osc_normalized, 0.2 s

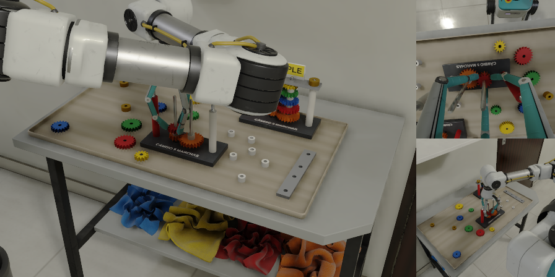R 494 -196 66, 0 0 -100, 49 87 0, 31, tips 0 -25 199, 18 9 199, -18 9 199. Base. Camera -379 -822 739, 71 43 -55, 52 -85 0

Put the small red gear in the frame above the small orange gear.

[0.000, -0.001, 0.004, 0.000, 0.000, 0.000, 0.81, 0.000, -0.038, 0.006, 0.022, 0.026, 0.009, -0.013, 0.029, 0.005, 0.000, 0.000, 0.000]
